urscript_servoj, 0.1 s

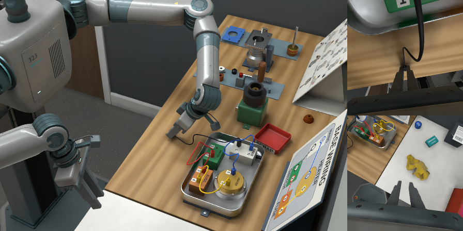R joints 121 67 -110 127 -86 75 -144, 526 -322 211, 28 13 -95, 39 -92 -1, 27. L joints 91 29 -109 94 116 -87 58, 499 149 21, -51 1 -86, -3 -100 0, 11. Torso joints 704. Base. Camera 1068 -912 1245, -34 64 -69, 89 46 0
servoj([2.1137, 1.1715, -1.9200, 2.2200, -1.4967, 1.3094, -2.5081]) # right
rq_move(201) # right
servoj([1.5800, 0.5103, -1.8947, 1.6354, 2.0263, -1.5140, 1.0093]) # left
rq_move(233) # left
set_torso([0.704])
set_base([0.000, 0.000, 0.0000])

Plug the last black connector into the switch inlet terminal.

servoj([2.1141, 1.1719, -1.9199, 2.2209, -1.4968, 1.3097, -2.5077]) # right
servoj([1.6043, 0.5303, -1.8864, 1.6931, 1.9965, -1.4900, 1.0284]) # left
rq_move(255) # left
set_base([0.000, 0.000, 0.0001])
